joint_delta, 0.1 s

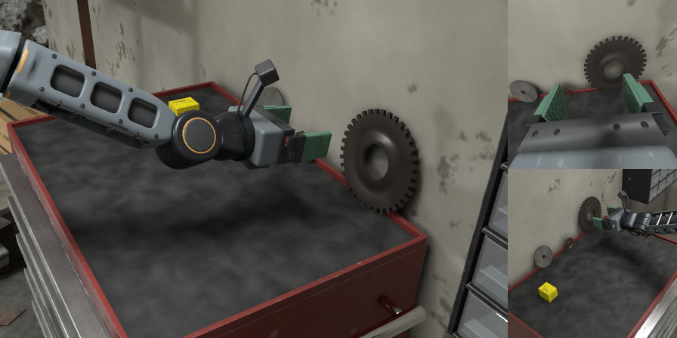R joints 17 44 76 139 26 35, 773 -163 134, 99 0 -17, 0 -100 1, 89. Torso joints 502. Camera 306 -772 525, 46 72 -52, 85 -52 2

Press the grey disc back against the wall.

R494501502506501494460
